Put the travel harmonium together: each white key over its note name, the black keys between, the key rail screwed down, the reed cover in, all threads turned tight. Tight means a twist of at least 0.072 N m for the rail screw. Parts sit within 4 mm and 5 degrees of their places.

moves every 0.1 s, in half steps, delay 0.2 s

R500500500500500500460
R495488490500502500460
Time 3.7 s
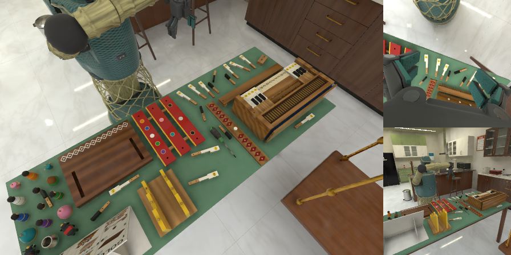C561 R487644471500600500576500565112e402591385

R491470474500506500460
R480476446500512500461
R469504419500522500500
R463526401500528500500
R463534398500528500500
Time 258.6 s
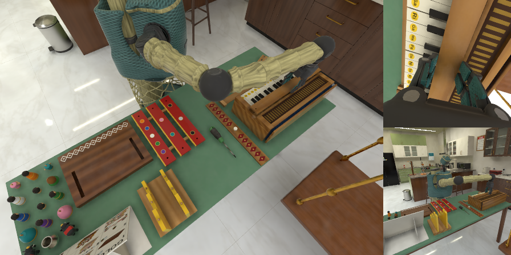C561 R627681416493600506559509420049e521625363

R500506500
R502504499
R502500496
R502500496496500498500
R500500500491500494500
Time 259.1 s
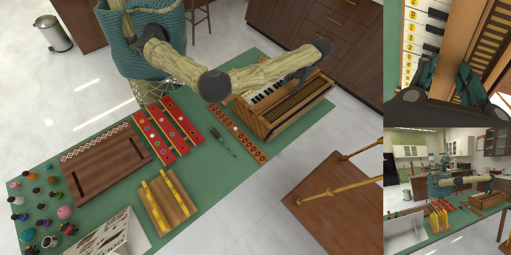C561 R627683416495600507559508420049e520626361

R498502504490500492500
R498502504494500494500
R499500503496500498500
hold
hold
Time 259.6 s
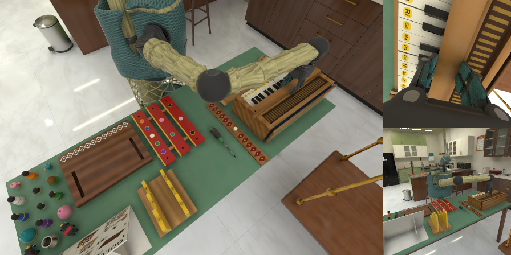C561 R627684416500600501559501419049e519624361

R500500500500500500510
hold
hold
hold
hold
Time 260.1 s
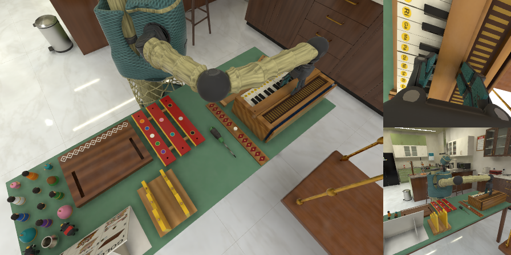C561 R627684416500600500559500419060e519624361

hold
R498472508500502500462
R498450523500508500500
R493454556500520500500
R491478588500530500500
R492498604498534501500
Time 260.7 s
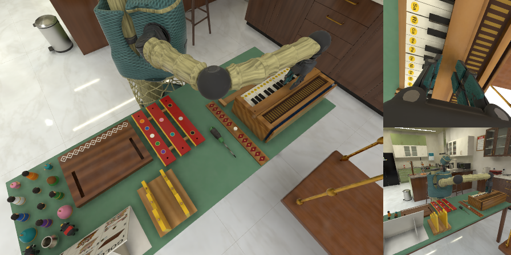C561 R627678419500600501555500416023e519622362

R490508605498536501500
R489510606500536500500e535486537
R488512605502536499500
R490514605502536499500
R490512605500536500500
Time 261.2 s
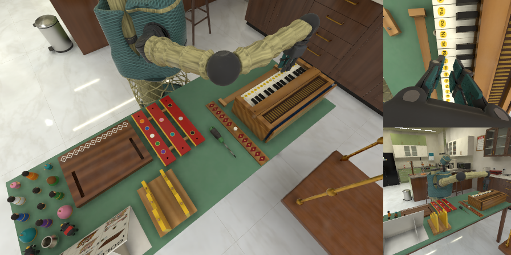C561 R624678447500600500524500403022e527615372

R489512606501534502500
R489514603501534502500
R491514602500536500500e539486558
R490512605502536499500
R490510605502536499500
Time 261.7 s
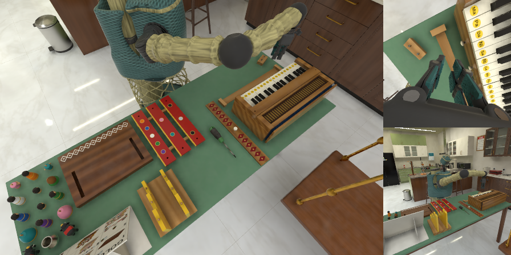C561 R621682476500600500491500400022e538609387

R489514603500536500500
R490522601500536500500
R493534594502534499500
R493552568502532499500
R495566541500528500500
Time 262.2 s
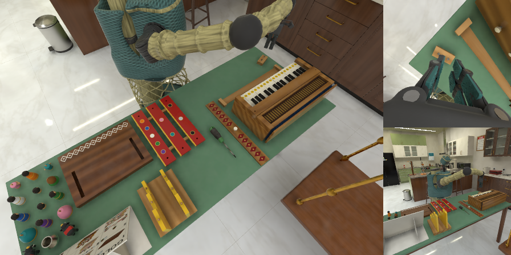C561 R618687504500600500457499410022e549605406

R497560518502518499500
R500542504502510499500
R499522498
hold
hold
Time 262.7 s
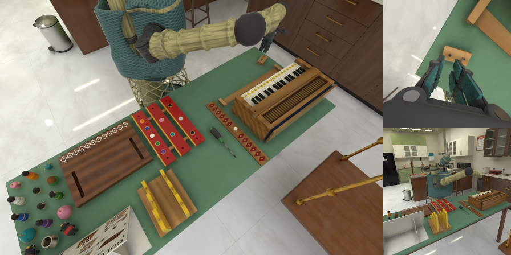C561 R617701512500600500441500419022e555608416

hold
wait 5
R499522498e507518496
R499544498
R501548497
R499536498
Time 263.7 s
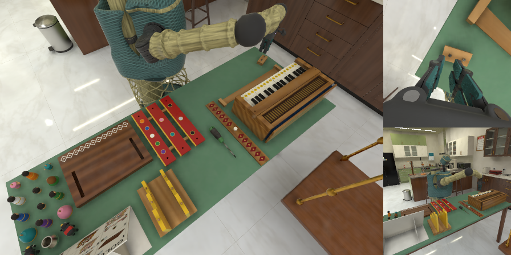C561 R617703512500600500441500419022e555609415

R498518501
hold
hold
R500500500500500500478
hold
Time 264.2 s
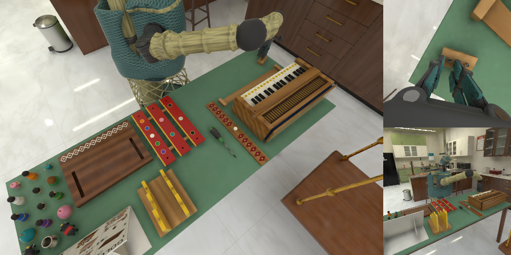C561 R617711512500600500441500419022e557613415

hold
R498498501
hold
hold
R500500500
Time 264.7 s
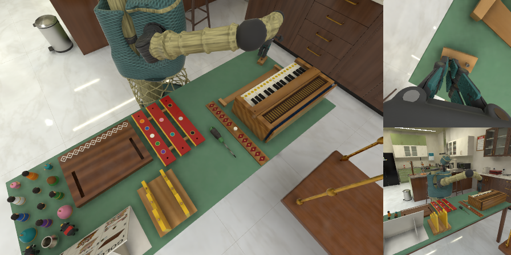C561 R617711512500600500441500419008e557613415

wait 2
R500468500
R500434500500502500500
R500408500500506500500
R502398499498508501500
R513394487498510501500
R527402471500510500500
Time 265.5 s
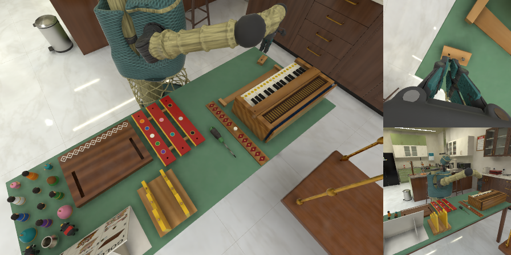C561 R617699512500600500440500420008e554607414

R545430448500510500500
R562458430500510500500
R570482420500510500500
R573490417500510500500
R573494417498510501500e507526484
